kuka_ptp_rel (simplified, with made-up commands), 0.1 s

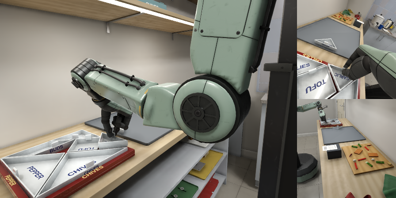R joints 51 2 102 -35 -94 96, 276 -429 77, 19 -17 -97, -84 -54 -7, 0, tips 20 47 148, 22 67 150, 8 54 76, -13 52 68. Torso joints 768. Base. Camera 270 207 333, -21 -96 -21, -97 22 -4

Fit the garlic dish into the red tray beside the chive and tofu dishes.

PTP_REL {A1 0.07, A2 -0.09, A3 -1.00, A4 0.04, A5 0.94, A6 0.57}
GRIP(0.2)
